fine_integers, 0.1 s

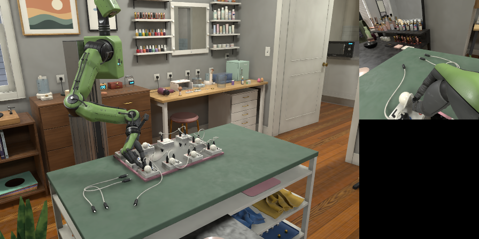R 419 -584 895, 58 -23 -78, -45 -89 -7, 0, tips 14 36 125, 17 56 126, 7 45 63, -10 43 56. Base. Camera 769 -1617 1415, -17 94 -29, 98 17 -2
41902,-58392,89504,27951,-7050,9995,0,1417,3610,12473,1737,5634,12585,681,4455,6311,-989,4294,5588,0,0,0

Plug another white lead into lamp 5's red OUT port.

41810,-58583,89191,28067,-6956,9895,0,1454,5099,11987,1812,4240,12095,678,4453,6300,-989,4314,5649,6,0,-1
